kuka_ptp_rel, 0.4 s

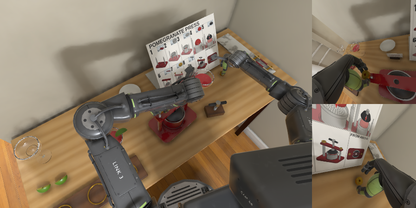R joints 64 41 -66 61 40 -62 56, 658 -391 52, 1 1 -100, 85 -52 0, 46, tips 15 16 124, 23 77 125, 6 78 126, -10 40 66, -21 39 59. L joints 109 15 -101 105 84 -109 142, 443 67 231, 0 -1 -100, -55 -83 1, 23, tips 15 -27 124, 24 -65 125, 7 -64 125, -10 -43 56, -22 -42 51. Torso joints 458. Base. Camera 96 190 915, 48 -15 -87, -33 -94 -2

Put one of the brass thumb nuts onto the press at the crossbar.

R: PTP_REL {A1 0.11, A2 0.06, A3 0.02, A4 0.12, A5 0.06, A6 -0.17, A7 -0.04}
R: GRIP(45.9)
L: PTP_REL {A1 2.29, A2 -0.47, A3 -3.80, A4 0.63, A5 1.59, A6 3.66, A7 0.94}
L: GRIP(7.7)
SET_torso({t1 -1.4})
